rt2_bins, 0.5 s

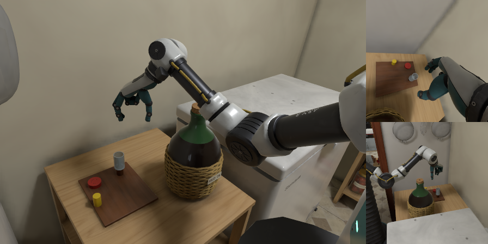R 577 -350 247, -1 1 -100, 87 50 0, 64, tips 15 7 125, 24 87 125, 7 86 125, -10 40 66, -22 39 60. Base. Camera 146 148 608, 41 -77 -49, -86 -50 7

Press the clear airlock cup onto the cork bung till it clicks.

0 165 146 59 128 128 81 84 128 128 128 128 128 128 128 128 128 128 128 128 128 128 128 128 128 128
